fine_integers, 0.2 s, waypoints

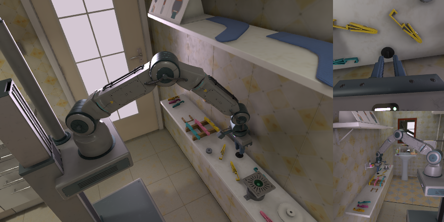R 628 -307 44, 15 -3 -99, 19 98 0, 21. Base. Camera 73 -727 768, 35 73 -59, 86 -50 -10
62778,-30662,4384,2807,29736,-170,2100,0,0,0

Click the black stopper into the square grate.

62663,-30819,3041,2842,29801,-126,2100,-14,0,1
